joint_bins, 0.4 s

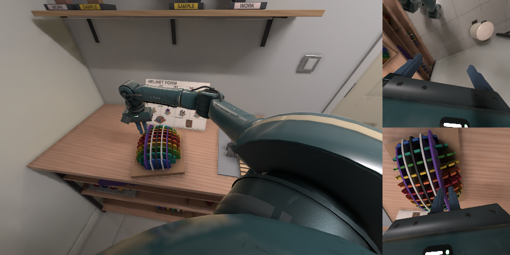R joints 76 31 -74 66 -106 93 -108, 581 -230 162, 0 -1 -100, 64 77 -1, 13. L joints 169 73 -126 120 -51 115 -131, 271 330 458, 1 0 -100, 0 100 0, 110. Torso joints 469. Base. Head -45 41. Camera 89 -60 586, 54 -54 -65, -71 -71 0

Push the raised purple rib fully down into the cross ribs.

121 126 125 124 125 119 126 30 128 128 128 128 128 128 128 255 128 128 128 128 128 128
